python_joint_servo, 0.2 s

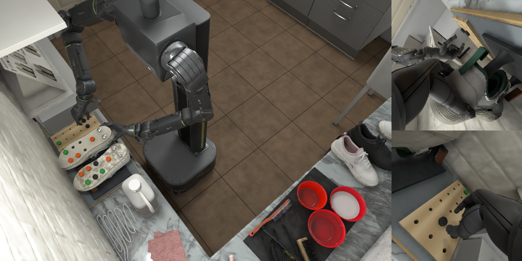R joints 47 53 -102 105 1 -46 90, 417 -208 70, 0 0 -100, 99 14 0, 18, tips 12 19 104, 12 61 106, 6 37 62, -8 34 56, -18 33 50. L joints -17 5 -32 84 -16 27 -82, 391 -25 129, 100 -3 7, 3 100 -1, 69, tips 14 8 104, 18 -71 106, 3 -76 106, -10 -77 102, -23 -75 92. Torso joints 862. Base. Camera 463 710 1271, -32 -37 -87, -76 65 0
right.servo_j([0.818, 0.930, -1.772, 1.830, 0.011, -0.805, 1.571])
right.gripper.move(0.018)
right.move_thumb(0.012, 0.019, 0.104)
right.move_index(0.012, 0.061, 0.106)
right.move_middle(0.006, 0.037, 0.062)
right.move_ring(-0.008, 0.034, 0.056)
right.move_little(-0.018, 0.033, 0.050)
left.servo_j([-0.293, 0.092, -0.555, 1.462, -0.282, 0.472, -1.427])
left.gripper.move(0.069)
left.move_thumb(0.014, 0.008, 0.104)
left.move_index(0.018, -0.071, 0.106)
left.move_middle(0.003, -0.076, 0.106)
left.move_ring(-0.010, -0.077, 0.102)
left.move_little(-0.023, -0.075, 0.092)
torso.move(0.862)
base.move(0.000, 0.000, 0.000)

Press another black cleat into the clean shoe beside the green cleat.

right.servo_j([0.816, 0.929, -1.772, 1.828, 0.008, -0.806, 1.572])
right.move_thumb(0.013, 0.019, 0.104)
right.move_ring(-0.009, 0.034, 0.055)
left.servo_j([-0.292, 0.093, -0.556, 1.463, -0.281, 0.470, -1.425])
left.gripper.move(0.054)
left.move_thumb(0.009, -0.025, 0.106)
left.move_index(0.017, -0.053, 0.103)
left.move_middle(0.003, -0.066, 0.105)
left.move_ring(-0.010, -0.072, 0.102)
left.move_little(-0.024, -0.074, 0.092)
